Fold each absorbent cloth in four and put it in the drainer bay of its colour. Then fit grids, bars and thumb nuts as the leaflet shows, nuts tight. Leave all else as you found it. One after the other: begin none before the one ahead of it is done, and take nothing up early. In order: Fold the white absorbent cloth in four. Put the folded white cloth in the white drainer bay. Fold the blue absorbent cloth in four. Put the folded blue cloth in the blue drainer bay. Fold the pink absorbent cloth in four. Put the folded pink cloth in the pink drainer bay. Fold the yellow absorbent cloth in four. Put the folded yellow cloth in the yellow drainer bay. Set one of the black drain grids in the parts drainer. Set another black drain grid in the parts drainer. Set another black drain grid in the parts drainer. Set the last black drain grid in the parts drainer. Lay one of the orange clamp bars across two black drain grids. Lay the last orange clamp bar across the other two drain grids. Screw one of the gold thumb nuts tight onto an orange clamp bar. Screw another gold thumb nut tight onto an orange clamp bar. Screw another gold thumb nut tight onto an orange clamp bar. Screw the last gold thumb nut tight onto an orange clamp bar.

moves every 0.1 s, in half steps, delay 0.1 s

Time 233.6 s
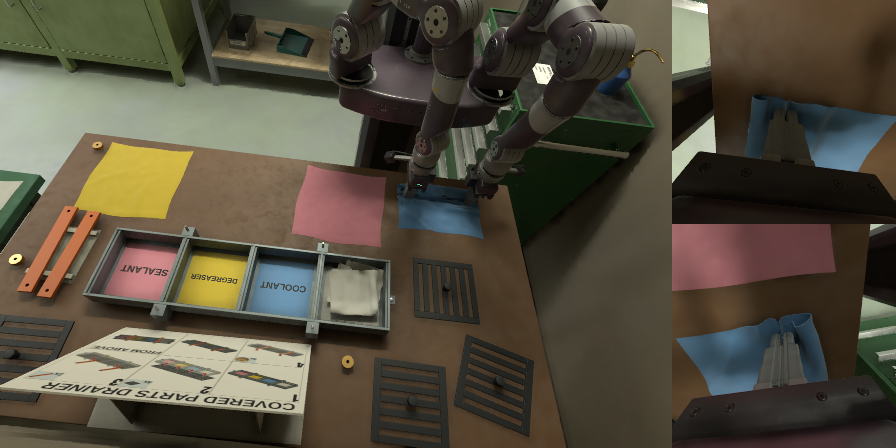C557 R572703406500600504509496599002e561578416 L620703402501600504490504401002e619576390

hold
R498498500 L500498500
R498490500 L500488500
R498480502 L498480502
R498474502 L498472502
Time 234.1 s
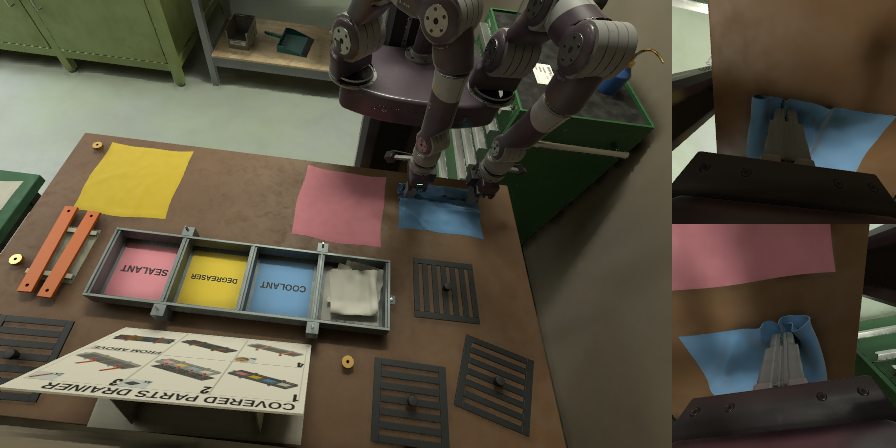C557 R572701406501600504509496599002e560576417 L620701402501600504490504401002e619574392

R498468502498500500500 L498468502498500500500
R498464502 L498464502
R498458500498500500500 L500458500498500500500
R498454500498500502500 L500454500498500500500
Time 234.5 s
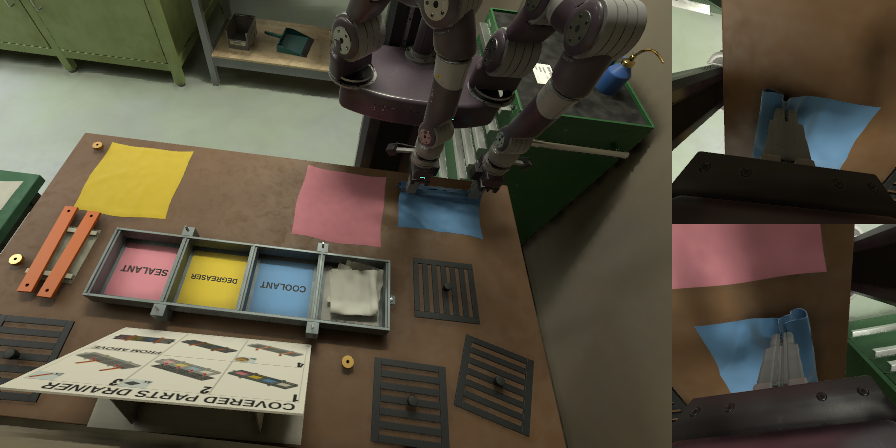C557 R572694406501600503509497600002e558569419 L620694402500600503490503401002e619566396

R496452500496500502500 L500454500498500500500
R496452500 L498452500498500500500
R496454500498500500500 L498452500496500500500
R498458500498500500500 L500456500
